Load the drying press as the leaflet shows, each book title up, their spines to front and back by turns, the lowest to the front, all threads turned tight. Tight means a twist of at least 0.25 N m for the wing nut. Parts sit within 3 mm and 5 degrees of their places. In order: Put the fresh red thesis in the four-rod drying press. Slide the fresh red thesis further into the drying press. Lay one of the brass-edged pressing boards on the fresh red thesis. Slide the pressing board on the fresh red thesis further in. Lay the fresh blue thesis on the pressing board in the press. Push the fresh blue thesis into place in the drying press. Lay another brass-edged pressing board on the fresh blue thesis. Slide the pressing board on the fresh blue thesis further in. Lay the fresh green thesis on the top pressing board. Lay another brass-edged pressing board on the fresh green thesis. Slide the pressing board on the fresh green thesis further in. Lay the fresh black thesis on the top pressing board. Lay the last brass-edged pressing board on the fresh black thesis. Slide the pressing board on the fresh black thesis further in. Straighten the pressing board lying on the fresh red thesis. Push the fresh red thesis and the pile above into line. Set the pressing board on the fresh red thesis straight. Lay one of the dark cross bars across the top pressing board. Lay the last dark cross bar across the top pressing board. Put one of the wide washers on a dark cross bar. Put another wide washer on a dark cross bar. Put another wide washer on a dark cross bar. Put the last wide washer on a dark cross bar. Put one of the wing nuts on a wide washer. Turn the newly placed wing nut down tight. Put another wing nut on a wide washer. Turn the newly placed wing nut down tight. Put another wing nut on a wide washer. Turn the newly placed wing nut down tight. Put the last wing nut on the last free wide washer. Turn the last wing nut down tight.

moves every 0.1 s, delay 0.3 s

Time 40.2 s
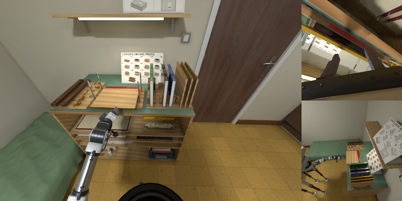C539 R438622376495531595428564475065e434639237 E500539

R498503505484516524500
R498502504485515522500
R498502504488513519500
R499501507492509513500
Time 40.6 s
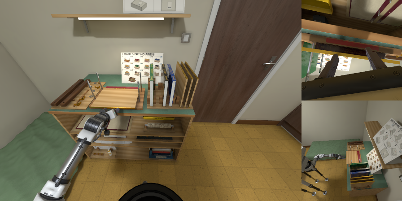C539 R438623378501551586406530483070e418615242 E500539

R499501511495504507500e496481517
R499500513
R501500514
R500500517500500500500
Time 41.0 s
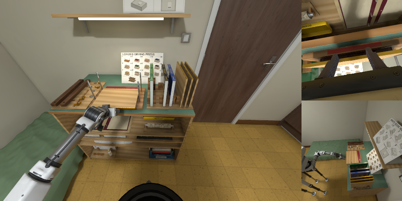C539 R437623380500565576400502498070e412598249 E500539

R500500521
R500500522
R499500522501500500500
R498500519501502500500
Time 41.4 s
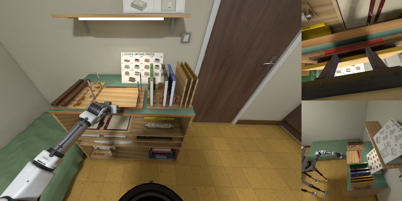C539 R437623385499567574400500499070e412595256 E500539

R497500515500503500500e501496511
R498500508500502500500e500495505
hold
hold
